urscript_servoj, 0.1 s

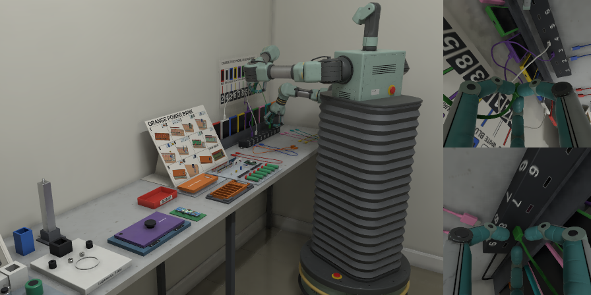R joints 57 -9 -42 46 51 -88 35, 672 56 57, 35 17 -92, 82 42 39, 27, tips 0 -21 133, 19 10 132, -19 10 133. L joints 84 33 -73 93 104 -125 124, 623 218 278, 39 17 -91, -80 -42 -42, 7, tips 0 9 133, 12 -5 133, -11 -5 133. Torso joints 388. Base. Camera -1354 1568 679, 83 -48 -29, -50 -87 0
servoj([0.9875, -0.1619, -0.7311, 0.8007, 0.8909, -1.5293, 0.6104]) # right
rq_move(207) # right
set_thumb([0.000, -0.021, 0.133]) # right
set_index([0.019, 0.010, 0.132]) # right
set_middle([-0.019, 0.010, 0.133]) # right
servoj([1.4703, 0.5769, -1.2663, 1.6304, 1.8152, -2.1745, 2.1717]) # left
rq_move(243) # left
set_thumb([0.000, 0.009, 0.133]) # left
set_index([0.012, -0.005, 0.133]) # left
set_middle([-0.011, -0.005, 0.133]) # left
set_torso([0.388])
set_base([0.000, 0.000, 0.0000])

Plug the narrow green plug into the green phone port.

servoj([0.8747, -0.0739, -0.6893, 1.1822, 0.9685, -1.8160, 0.7851]) # right
rq_move(201) # right
set_thumb([0.000, -0.023, 0.132]) # right
set_index([0.020, 0.012, 0.132]) # right
set_middle([-0.020, 0.012, 0.132]) # right
servoj([1.4666, 0.5558, -1.2683, 1.6109, 1.8026, -2.1697, 2.1702]) # left
rq_move(236) # left
set_thumb([0.000, -0.008, 0.118]) # left
set_index([-0.014, 0.008, 0.109]) # left
set_middle([0.015, 0.008, 0.109]) # left
set_base([0.000, 0.000, -0.0002])
